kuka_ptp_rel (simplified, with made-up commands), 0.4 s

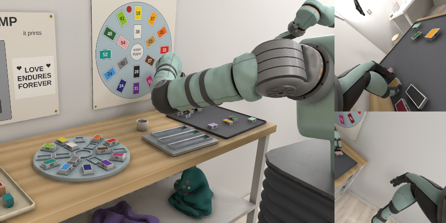R joints 84 91 -51 124 -130 91 -148, 506 -269 1009, 0 0 -100, 100 0 0, 81, tips 13 -10 103, 18 89 104, 3 90 105. L joints 70 34 -40 70 109 -84 -21, 609 62 819, 1 -5 -100, -16 99 -5, 16, tips 13 -25 105, 18 -53 106, 4 -54 106. Torso joints 166. Base. Camera -345 805 1199, 79 -53 -31, -55 -84 5

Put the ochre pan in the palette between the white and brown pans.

L: PTP_REL {A1 0.19, A2 0.08, A3 -0.02, A4 0.17, A5 0.11, A6 -0.14, A7 0.32}
L: GRIP(0.5)
L: SET_thumb({thumb_x 1.9, thumb_y -15.1, thumb_z -5.7})
L: SET_index({index_x -0.9, index_y 7.7, index_z -3.0})
L: SET_middle({middle_x 0.0, middle_y 1.2, middle_z -1.6})
